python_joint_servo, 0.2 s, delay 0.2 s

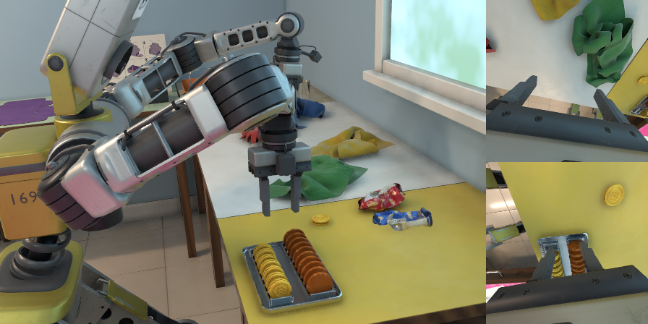R joints 121 22 -115 105 -63 78 -23, 386 -75 86, -4 -8 -100, 99 10 -5, 48. L joints 115 44 -102 70 109 -108 29, 490 309 181, -14 0 -99, 4 -100 0, 110. Torso joints 238. Base. Camera 194 -941 514, 13 93 -35, 98 -17 -7
right.servo_j([2.120, 0.387, -2.005, 1.840, -1.099, 1.354, -0.410])
right.gripper.move(0.048)
left.servo_j([2.012, 0.768, -1.784, 1.226, 1.903, -1.893, 0.507])
left.gripper.move(0.110)
torso.move(0.238)
base.move(0.000, 0.000, 0.000)

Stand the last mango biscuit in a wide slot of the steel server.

right.servo_j([1.867, 0.586, -1.828, 1.687, -0.978, 1.150, -0.796])
